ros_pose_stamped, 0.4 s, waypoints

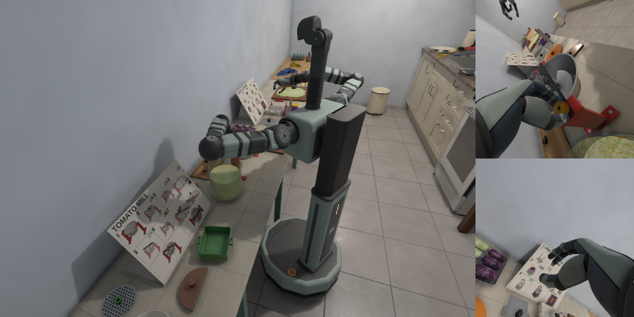R 521 -304 1102, 48 13 -87, 84 22 50, 29, tips 13 18 104, 20 60 106, 6 60 105, -8 34 55. L 355 216 947, 1 0 -100, -48 88 0, 21, tips 12 -22 104, 20 -55 105, 5 -54 105, -8 -36 46. Base. Camera -485 868 1629, 64 -51 -57, -65 -76 -5
right_pose: {position: {x: 0.5205, y: -0.3041, z: 1.1016}, orientation: {x: 0.591, y: 0.764, z: 0.206, w: 0.157}}
right_gripper: {position: 0.0292}
right_thumb: {thumb_x: 0.0127, thumb_y: 0.0183, thumb_z: 0.1044}
right_index: {index_x: 0.0204, index_y: 0.0603, index_z: 0.1056}
right_middle: {middle_x: 0.0055, middle_y: 0.0599, middle_z: 0.1053}
right_ring: {ring_x: -0.0082, ring_y: 0.0336, ring_z: 0.0551}
left_pose: {position: {x: 0.3551, y: 0.2157, z: 0.9471}, orientation: {x: -0.247, y: 0.969, z: -0.001, w: 0.005}}
left_gripper: {position: 0.0208}
left_thumb: {thumb_x: 0.0121, thumb_y: -0.0216, thumb_z: 0.1045}
left_index: {index_x: 0.0198, index_y: -0.0555, index_z: 0.1049}
left_middle: {middle_x: 0.0046, middle_y: -0.0544, middle_z: 0.1053}
left_ring: {ring_x: -0.0084, ring_y: -0.0359, ring_z: 0.0465}
base: {forward: 0.0000, left: 0.0000, turn_left: 0.000}

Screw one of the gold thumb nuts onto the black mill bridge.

right_pose: {position: {x: 0.5200, y: -0.3039, z: 1.1020}, orientation: {x: 0.591, y: 0.764, z: 0.206, w: 0.158}}
right_gripper: {position: 0.0290}
right_thumb: {thumb_x: 0.0128, thumb_y: 0.0182, thumb_z: 0.1045}
right_index: {index_x: 0.0204, index_y: 0.0603, index_z: 0.1055}
right_middle: {middle_x: 0.0055, middle_y: 0.0598, middle_z: 0.1053}
right_ring: {ring_x: -0.0082, ring_y: 0.0337, ring_z: 0.0547}
left_pose: {position: {x: 0.3546, y: 0.2155, z: 0.9470}, orientation: {x: -0.246, y: 0.969, z: -0.001, w: 0.005}}
left_gripper: {position: 0.0259}
left_thumb: {thumb_x: 0.0118, thumb_y: -0.0182, thumb_z: 0.1048}
left_index: {index_x: 0.0200, index_y: -0.0589, index_z: 0.1052}
left_middle: {middle_x: 0.0047, middle_y: -0.0580, middle_z: 0.1057}
left_ring: {ring_x: -0.0084, ring_y: -0.0359, ring_z: 0.0464}
base: {forward: -0.0001, left: 0.0000, turn_left: 0.000}
